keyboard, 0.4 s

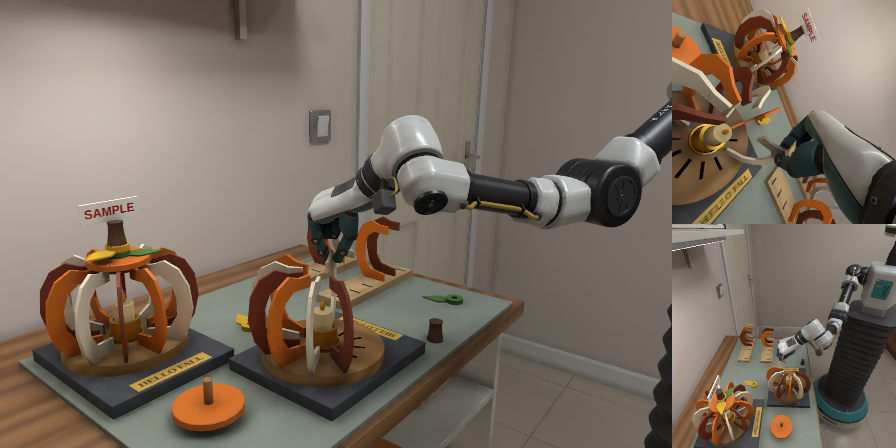R -4 260 803, -1 93 36, -97 -9 22, 0, tips 15 39 124, 16 55 126, 6 44 66, -10 42 58, -21 41 53. Base. Camera 422, 0 25 97, 100 -1 0

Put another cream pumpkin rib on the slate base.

> z6 thumb 0 -11 -1 index -1 10 -1 middle 0 -1 3 ring 0 -1 2 little -1 -1 2
